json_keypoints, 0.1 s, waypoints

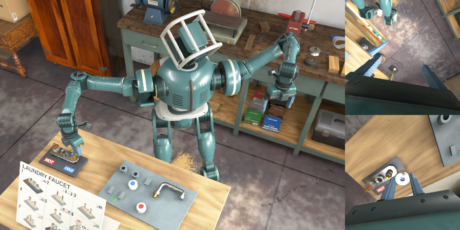R 248 -570 141, -1 0 -100, 82 57 -1, 36. L 310 354 325, 0 0 -100, 0 100 0, 110. Base. Camera 1277 -284 1384, -68 12 -72, 17 98 -1
{"right": {"points": [249.5, -570.6, 261.3, 225.0, -586.2, 141.5, 271.2, -553.9, 141.1]}, "left": {"points": [310.0, 354.0, 444.6, 309.9, 418.9, 324.5, 310.1, 288.9, 324.6]}, "base": [0.0, 0.0, 0.000]}

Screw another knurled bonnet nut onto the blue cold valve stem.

{"right": {"points": [210.6, -605.7, 257.9, 200.5, -612.0, 138.0, 217.9, -599.8, 137.8]}, "base": [0.3, 0.5, 0.000]}
